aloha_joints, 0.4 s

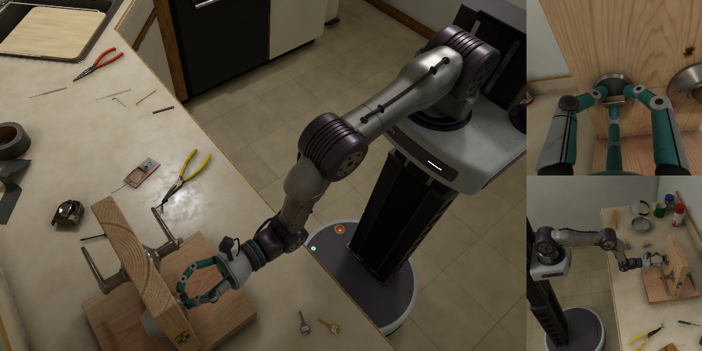R joints 1 91 78 -78 128, 660 -12 176, 100 -2 -1, -2 -79 -61, 24, tips 0 -17 123, 18 10 123, -16 9 123. Torso joints 886. Camera 690 249 876, -35 -46 -81, -80 60 1
[0.022, 1.583, 1.358, -1.360, 2.225, 0.20, 0.000, -0.017, 0.123, 0.018, 0.010, 0.123, -0.016, 0.009, 0.123, 0.886]

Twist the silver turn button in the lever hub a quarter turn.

[0.022, 1.573, 1.408, -1.403, 2.168, 0.19, 0.000, -0.018, 0.123, 0.015, 0.009, 0.123, -0.016, 0.009, 0.123, 0.886]
